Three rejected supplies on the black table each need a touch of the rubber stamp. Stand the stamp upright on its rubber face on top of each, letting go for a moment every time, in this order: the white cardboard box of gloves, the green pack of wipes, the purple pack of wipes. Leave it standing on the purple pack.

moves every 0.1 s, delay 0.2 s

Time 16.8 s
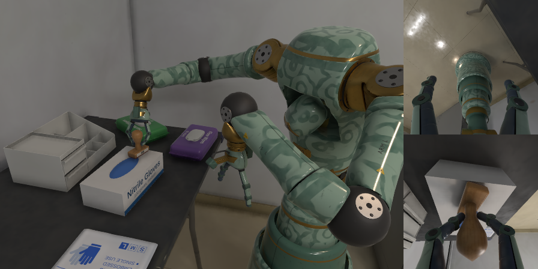C526 R456606450494591458599500485013t500488597i500512597e505568511 L518597382500600500450500586083t500550596i500451597e559578341

Rt500507497i500488495
Rt500511494i500483491
R501496500i500484492
R501489502t500512495
R500484511500502500500i500484493
R498482525500505500500
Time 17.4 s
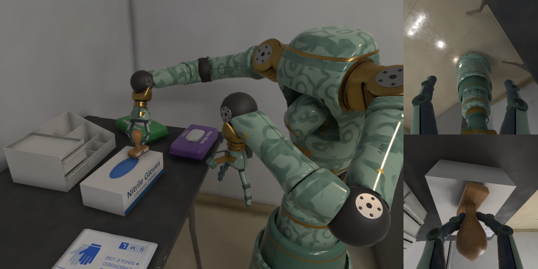C526 R456606450494591458599500485010t500489596i500510596e505568511 L518597382500600500450500586083t500550596i500451597e559578341

R496484537500508500500
R495490546500509500500
R494496550500510500500
R494498551500512500500
R494498552500513500500
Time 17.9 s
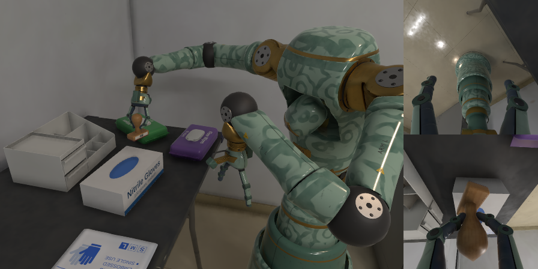C526 R453599466490591459597500475010t500490596i500511597e510554519 L518597382500600500450500586083t500550596i500451597e559578341

R494498552500513501500
R494498551500513501500
R495499551501513500500
R495501550501512500500
R495503547500511500500
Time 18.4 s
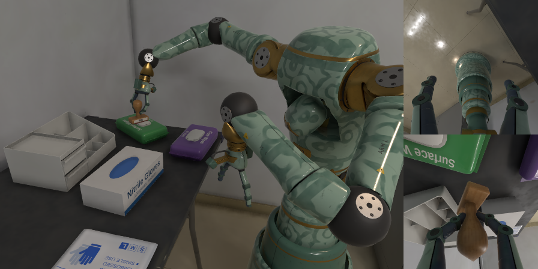C526 R449598494480590462588500453010t500490596i500511597e516538522 L518597382500600500450500586083t500550596i500451597e559578341

R496508539500511500500
R498513529500510500500
R499514518500508500500
R501511508500506500500
R502507501
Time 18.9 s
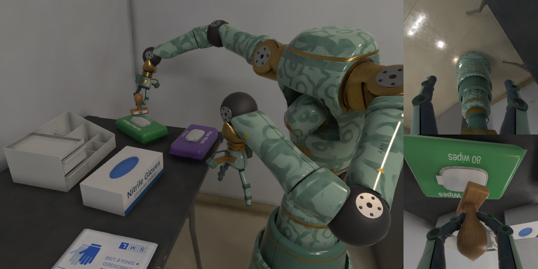C526 R445602517473591468576500435010t500490596i500511597e516541523 L518597382500600500450500586083t500550596i500451597e559578341

R502503499
hold
hold
hold
R501503500
